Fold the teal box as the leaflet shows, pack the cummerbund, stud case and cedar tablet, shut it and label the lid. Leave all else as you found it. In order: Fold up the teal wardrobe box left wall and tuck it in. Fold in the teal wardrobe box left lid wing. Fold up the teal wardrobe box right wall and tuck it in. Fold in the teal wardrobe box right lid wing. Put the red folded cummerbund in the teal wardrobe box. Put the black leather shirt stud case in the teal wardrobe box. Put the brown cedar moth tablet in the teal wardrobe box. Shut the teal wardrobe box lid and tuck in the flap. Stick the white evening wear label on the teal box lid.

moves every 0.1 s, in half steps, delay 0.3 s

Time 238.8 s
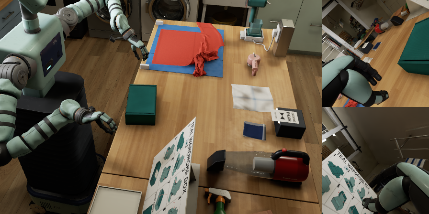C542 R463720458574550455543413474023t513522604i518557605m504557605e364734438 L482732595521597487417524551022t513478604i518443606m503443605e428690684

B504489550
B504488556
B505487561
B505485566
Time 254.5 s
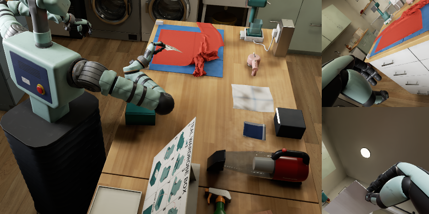C542 R510715586582518555515402510000t512532604i518541605m503542604e503727489 L410732650520597513417524449022t513478604i518443606m503443605e309690644

Rt500506498m501498499 B479508424
B480508425
B481508427
B482507432
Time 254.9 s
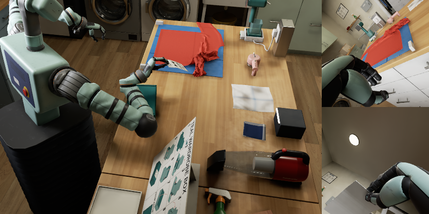C542 R511715551592518534517402506000t512532604i518541605m503542604e482727458 L428732636523597508408524470022t513478604i518443606m503443605e330690653

B483507439
B485506446
B488505454
B490503463
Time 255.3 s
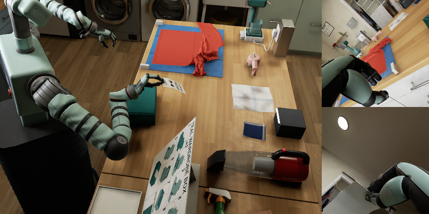C542 R505715517598518513518402502000t512533604i518541605m504543605e457727434 L442732619524597502403524490022t513478604i518443606m503443605e349690657

B492502473
B496501484
B499501494
hold
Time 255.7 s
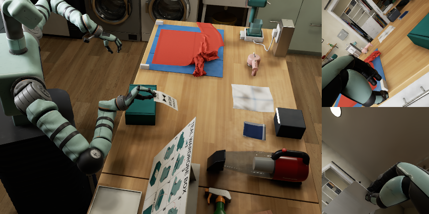C542 R497715499598518500518402500000t512533604i518541605m504543605e441727423 L449732607524597499403524503022t513478604i518443606m503443605e361690658

hold
hold
hold
hold
